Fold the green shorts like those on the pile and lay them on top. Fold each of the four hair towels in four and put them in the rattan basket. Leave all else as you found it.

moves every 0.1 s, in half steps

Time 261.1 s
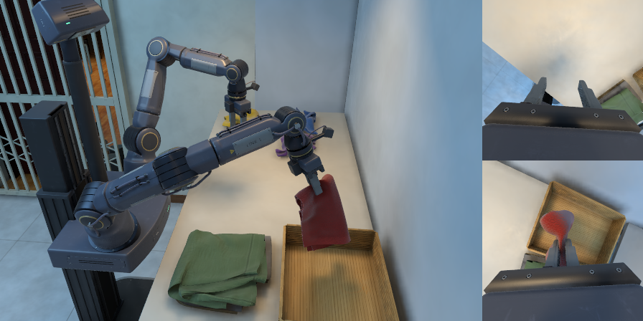C532 R553671483537593497530485406010e459635457 L495679593500600500557500418060e424612625

R505506562523526506500
R509510563523524508500
R509508561523522506500
R507506564523522506500
R507506564525522505500
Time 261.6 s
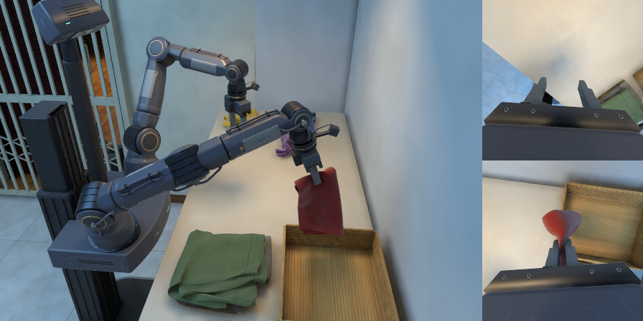C532 R555674500532594509511505401010e465639468 L495679593500600500557500418060e424612625

R509508563525522505500
R509508563525522505500
R509508563523522506500
R509510559523522506500
R507522542523514504500
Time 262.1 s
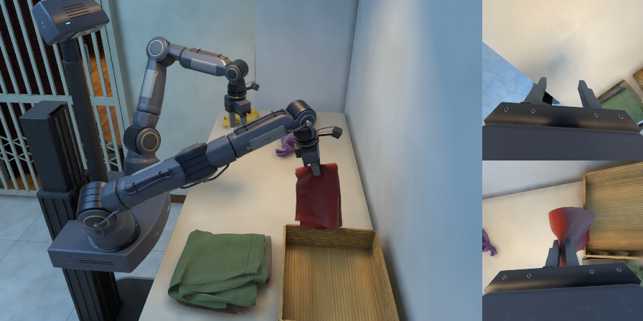C532 R559677516530593522491525404010e469644478 L495679593500600500557500418060e424612625

R504532518520504502500e511526475
R503540506518500502500e510528463
R503542506518500502500e508528463
R501542506518500500500
R501540506516498500500
